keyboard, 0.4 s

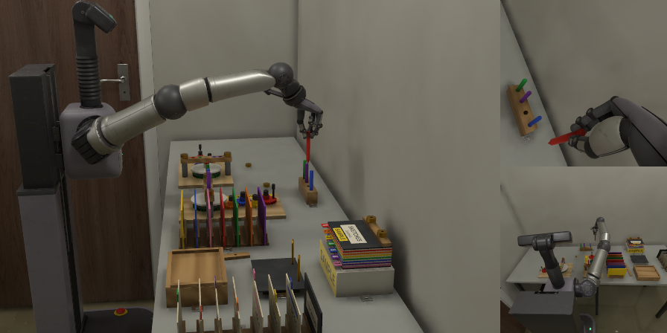R 159 428 1647, 0 100 0, 90 0 44, 3, tips 12 29 105, 20 44 106, 5 47 105, -8 36 48. Base. Camera 655, 0 30 95, 100 1 0

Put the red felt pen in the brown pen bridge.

> a67 f6 w52 q16 x3 thumb 1 2 -1 index 0 -1 -1 middle 0 -2 0
